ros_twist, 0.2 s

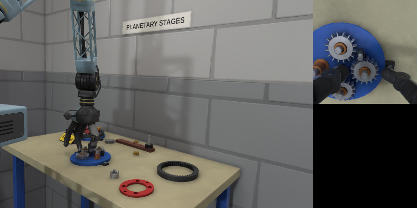R 574 5 46, -1 2 -100, 34 94 1, 54, tips 0 -39 175, 30 96 176, 0 38 178, -30 96 176. Base. Camera -239 -569 348, 94 31 -11, 32 -95 5

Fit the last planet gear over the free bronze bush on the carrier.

twist: {linear: {x: 0.059, y: 0.002, z: 0.103}, angular: {x: 0.00, y: 0.00, z: -0.28}}
gripper: {position: 0.059}
thumb: {thumb_x: 0.000, thumb_y: -0.011, thumb_z: 0.000}
index: {index_x: 0.000, index_y: 0.074, index_z: -0.044}
middle: {middle_x: 0.000, middle_y: 0.014, middle_z: 0.000}
ring: {ring_x: 0.000, ring_y: 0.076, ring_z: -0.046}
cmd_vel: {linear: {x: 0.000, y: 0.000}, angular: {z: 0.00}}
